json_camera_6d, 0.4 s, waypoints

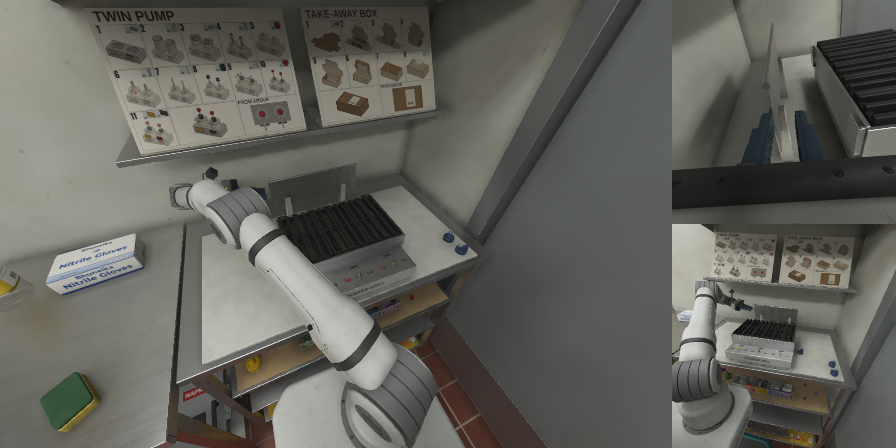R -250 -102 794, 90 -9 43, 37 69 -63, 22. Base. Camera 1542, 0 -73 -68
{"arm": {"position": [-0.250, -0.102, 0.794], "rotation": [0.239, -0.721, -0.651, 0.369, 0.687, -0.626], "gripper": 0.022}, "base": [0.000, 0.000, 0.000]}

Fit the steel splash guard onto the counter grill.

{"arm": {"position": [-0.255, -0.110, 0.802], "rotation": [0.161, -0.761, -0.628, 0.380, 0.635, -0.672], "gripper": 0.022}, "base": [0.000, 0.000, 0.000]}
